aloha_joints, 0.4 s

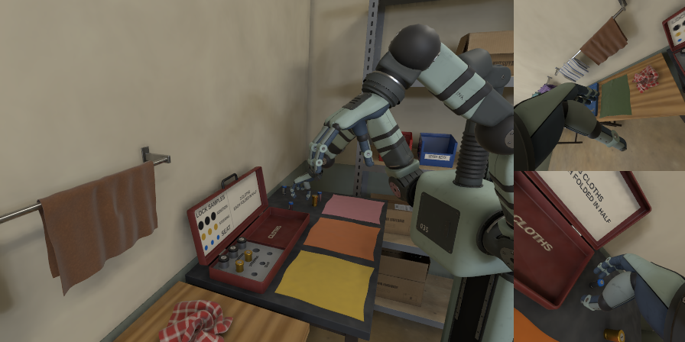R joints 156 7 -56 127 -23 5 -5, 367 -494 110, 1 0 -100, 78 -62 1, 43, tips 13 11 104, 20 67 105, 5 67 106, -8 34 55. L joints 158 1 23 39 73 -69 -61, 519 212 472, 0 0 -100, -100 0 0, 81, tips 13 10 103, 18 -89 104, 3 -89 105, -11 -90 102. Torso joints 599. Base. Camera 735 672 616, -14 -94 -30, -99 16 -2
[2.757, 0.022, 0.398, 0.688, 1.280, -1.205, -1.067, 1.00, 0.013, 0.010, 0.103, 0.018, -0.089, 0.104, 0.003, -0.089, 0.105, -0.011, -0.090, 0.102, 2.719, 0.114, -0.983, 2.222, -0.405, 0.094, -0.085, 0.54, 0.013, 0.011, 0.104, 0.020, 0.067, 0.105, 0.005, 0.067, 0.106, -0.008, 0.034, 0.055, 0.599, 0.000, 0.000, 0.000]

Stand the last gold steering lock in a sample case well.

[2.757, 0.025, 0.405, 0.691, 1.285, -1.198, -1.069, 1.00, 0.013, 0.010, 0.103, 0.018, -0.089, 0.104, 0.003, -0.089, 0.105, -0.011, -0.090, 0.102, 2.694, 0.215, -1.212, 2.156, -0.470, 0.063, -0.074, 0.54, 0.013, 0.011, 0.104, 0.020, 0.067, 0.105, 0.005, 0.067, 0.105, -0.008, 0.034, 0.055, 0.599, 0.000, 0.000, 0.000]
